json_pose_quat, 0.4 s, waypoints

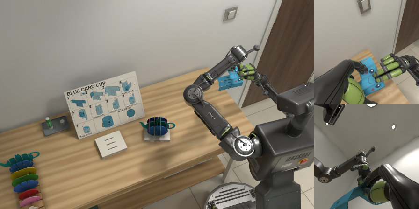R 493 -2 349, -1 99 13, -13 -13 98, 0, tips 14 43 124, 23 53 125, 5 53 125, -10 43 56, -22 42 51. L 479 31 390, -23 -28 -93, -97 -2 24, 84, tips 15 3 124, 24 -96 125, 6 -96 125, -10 -40 66, -21 -39 59. Base. Camera -552 822 1643, 59 -20 -79, -28 -96 3
{"right": {"position": [0.493, -0.002, 0.349], "rotation": [0.044, -0.047, 0.658, 0.750], "gripper": 0.000, "thumb": [0.014, 0.043, 0.124], "index": [0.023, 0.053, 0.125], "middle": [0.005, 0.053, 0.125], "ring": [-0.010, 0.043, 0.056], "little": [-0.022, 0.042, 0.051]}, "left": {"position": [0.479, 0.031, 0.390], "rotation": [0.181, 0.714, -0.676, 0.012], "gripper": 0.084, "thumb": [0.015, 0.003, 0.124], "index": [0.024, -0.096, 0.125], "middle": [0.006, -0.096, 0.125], "ring": [-0.010, -0.040, 0.066], "little": [-0.021, -0.039, 0.059]}, "base": [0.000, 0.000, 0.000]}

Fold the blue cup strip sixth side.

{"right": {"position": [0.492, -0.001, 0.349], "rotation": [0.042, -0.047, 0.659, 0.749], "thumb": [0.018, 0.078, 0.104], "index": [0.019, 0.036, 0.117], "middle": [0.005, 0.035, 0.114], "ring": [-0.010, 0.042, 0.056], "little": [-0.021, 0.041, 0.051]}, "left": {"position": [0.481, 0.032, 0.368], "rotation": [0.179, 0.715, -0.675, 0.014], "gripper": 0.083, "thumb": [0.015, 0.002, 0.124], "ring": [-0.010, -0.040, 0.065]}}
